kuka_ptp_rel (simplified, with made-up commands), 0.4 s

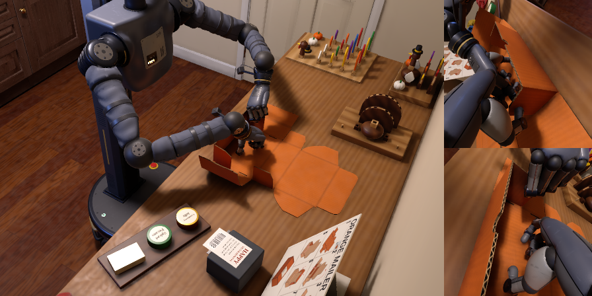R joints 54 26 -62 91 72 -65 -22, 528 -8 0, 1 1 -100, 27 96 1, 28, tips 18 17 107, 16 78 108, 6 44 74, -10 40 66, -22 39 60. L joints 51 45 -55 111 73 -62 -44, 513 102 49, 38 0 -93, 1 100 0, 0, tips 18 -36 107, 20 -49 107, 6 -46 63, -10 -43 56, -22 -42 51. Torso joints 678. Base. Camera 999 -1115 1118, -34 65 -68, 86 51 6

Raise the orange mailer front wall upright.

R: PTP_REL {A1 5.72, A2 3.54, A3 4.30, A4 5.65, A5 5.33, A6 -7.63, A7 3.31}
R: GRIP(14.0)
R: SET_thumb({thumb_x -1.9, thumb_y 17.7, thumb_z -4.8})
R: SET_index({index_x 3.9, index_y -18.9, index_z -6.7})
R: SET_middle({middle_x 0.0, middle_y 0.0, middle_z -2.6})
R: SET_ring({ring_x 0.0, ring_y 0.0, ring_z -2.4})
R: SET_little({little_x 0.7, little_y 0.6, little_z -2.5})
L: PTP_REL {A1 -0.20, A2 0.11, A3 -0.06, A4 0.32, A5 -0.29, A6 0.14, A7 0.19}
L: GRIP(0.5)
